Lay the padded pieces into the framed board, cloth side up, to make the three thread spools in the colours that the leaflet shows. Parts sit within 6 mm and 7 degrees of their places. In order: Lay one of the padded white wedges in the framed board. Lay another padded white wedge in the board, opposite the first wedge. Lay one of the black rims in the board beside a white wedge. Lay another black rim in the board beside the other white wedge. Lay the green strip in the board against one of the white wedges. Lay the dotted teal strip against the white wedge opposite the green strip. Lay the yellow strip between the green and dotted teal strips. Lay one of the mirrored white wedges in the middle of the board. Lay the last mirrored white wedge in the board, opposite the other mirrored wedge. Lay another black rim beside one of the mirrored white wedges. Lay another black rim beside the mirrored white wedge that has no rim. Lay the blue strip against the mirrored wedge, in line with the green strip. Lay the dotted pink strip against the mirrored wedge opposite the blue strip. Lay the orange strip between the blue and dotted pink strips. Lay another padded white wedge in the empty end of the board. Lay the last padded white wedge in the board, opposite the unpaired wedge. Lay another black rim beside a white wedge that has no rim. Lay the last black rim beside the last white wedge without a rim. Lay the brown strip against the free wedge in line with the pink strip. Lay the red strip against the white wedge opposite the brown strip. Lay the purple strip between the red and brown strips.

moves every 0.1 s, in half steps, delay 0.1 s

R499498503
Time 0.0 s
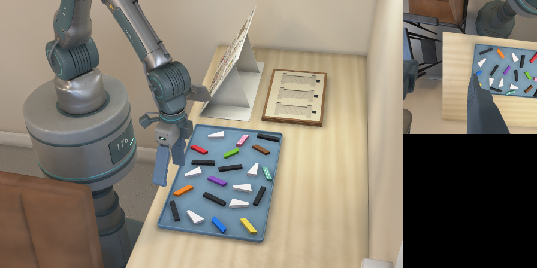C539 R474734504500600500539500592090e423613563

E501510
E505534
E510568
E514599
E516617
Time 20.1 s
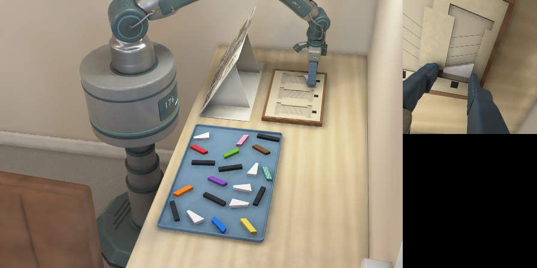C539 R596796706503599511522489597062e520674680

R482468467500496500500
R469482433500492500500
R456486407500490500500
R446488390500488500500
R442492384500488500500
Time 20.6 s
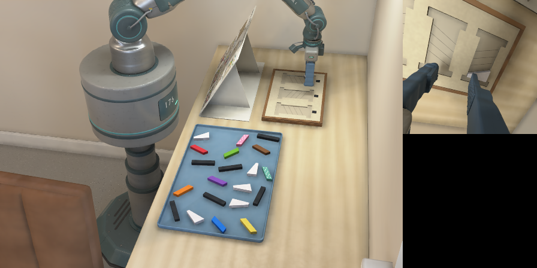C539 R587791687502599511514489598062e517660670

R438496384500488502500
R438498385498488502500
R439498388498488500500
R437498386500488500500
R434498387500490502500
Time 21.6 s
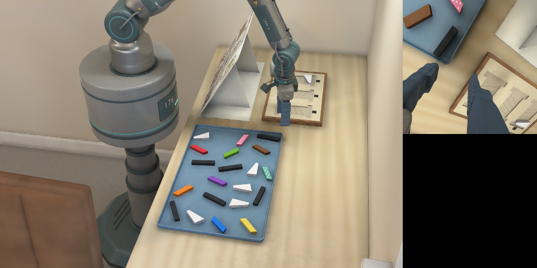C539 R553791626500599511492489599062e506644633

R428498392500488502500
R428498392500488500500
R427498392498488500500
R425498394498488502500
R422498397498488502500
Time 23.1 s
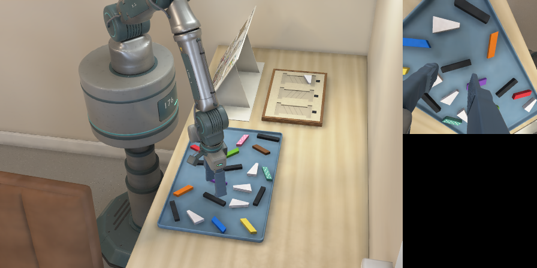C539 R489792543497599511460488591062e466646581

R420512414497490503500
R437514435496492503500
R460514458497494501500
R481510479499496502500
hold
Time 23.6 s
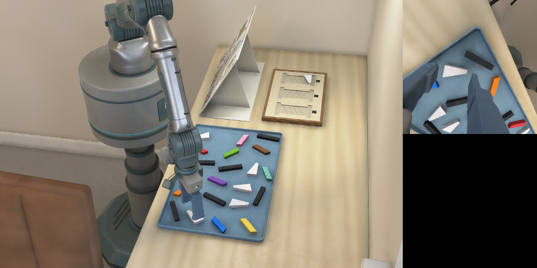C539 R474796528495599510454489588062e458652573

hold
hold
R499498502
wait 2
R500498504
hold
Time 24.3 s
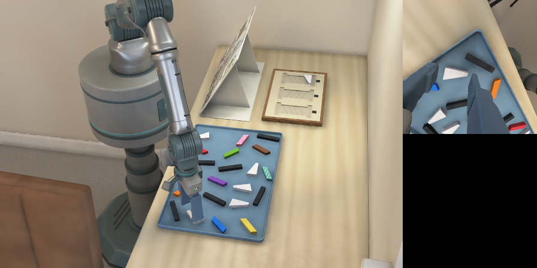C539 R474796528495599510454489588062e458653573

R501498503
hold
hold
R501516503
R503532504498498499500
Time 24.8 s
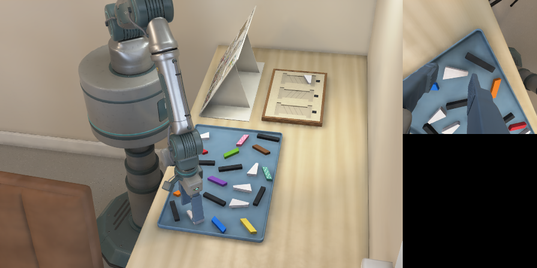C539 R475797528495599510454489588062e458654572

R503532504
R501518503
R498512504
R499508502
R499504502
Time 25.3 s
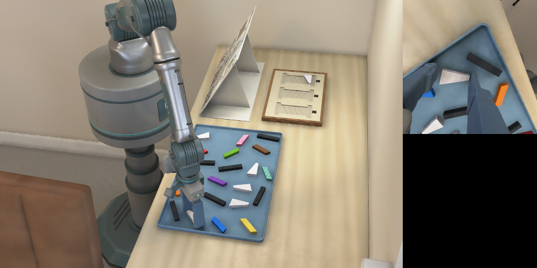C539 R475804529495599509453489587062e460658570

hold
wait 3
R499496502500500500488
hold
hold
hold
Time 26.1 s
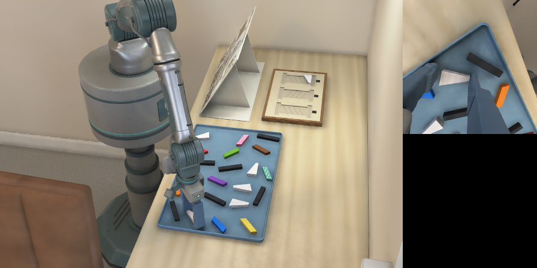C539 R475804528495599509453489587054e460658570

R499494502
R499470502
R502448505
R512450516500502500500
R528468529500506500500
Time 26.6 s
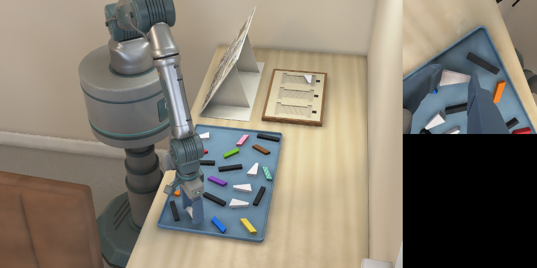C539 R476797529495599509453490588054e459652574

R552480551500508500500
R574484571500510500500
R585488586502512501500
R588492590501512498500
R586496592501512498500
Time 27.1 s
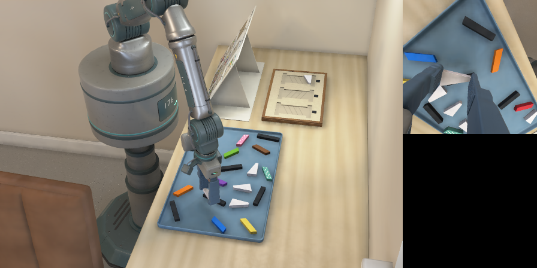C539 R493793545495599509461489592054e472647584

R584498595501512498500
R582498598501512498500
R581498599501512498500
R578498602503512499500
R575498603503512499500
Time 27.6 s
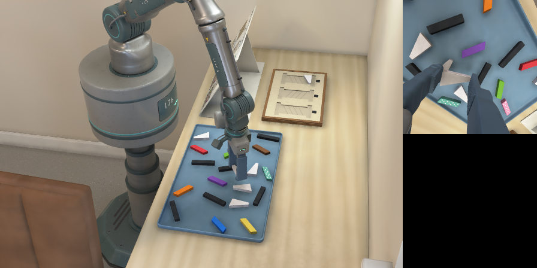C539 R516793571496600509472490595054e487644599

R572498606501512498500
R571498607501512498500
R569498609502512499500
R565498608502512498500
R563496610502512498500
